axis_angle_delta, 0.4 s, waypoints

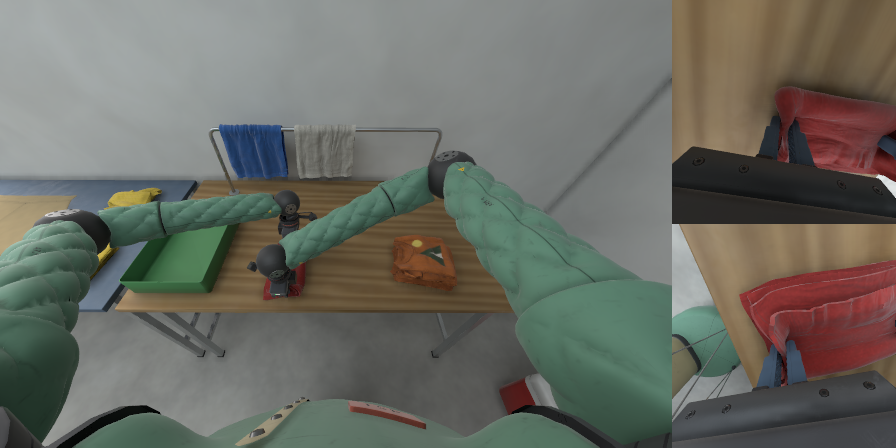R 511 170 22, 13 0 -99, 99 0 13, 9. L 691 168 22, -13 0 -99, -99 0 13, 13. Base. Head 0 46. Camera 144 4 729, 69 0 -73, 0 -100 0

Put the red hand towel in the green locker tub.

right position: -0.2 0.0 1.4; rotation: -0.04 0.97 0.23 0.6; gripper: 0.6
left position: 0.0 0.0 1.3; rotation: 0.19 -0.88 0.43 0.3; gripper: 0.9
base: 0.0 0.0 0.0
